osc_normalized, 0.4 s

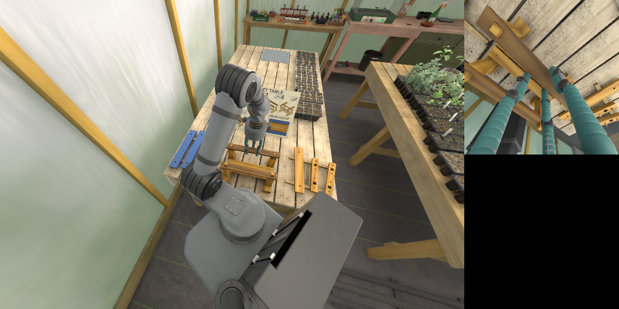R 274 -334 148, -1 -2 -100, 50 -87 1, 50. Base. Camera -9 117 833, 41 -42 -81, -72 -70 0

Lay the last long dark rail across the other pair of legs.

[0.004, 0.001, -0.034, 0.000, 0.000, 0.000, 0.36, 0.000, 0.000, 0.000]
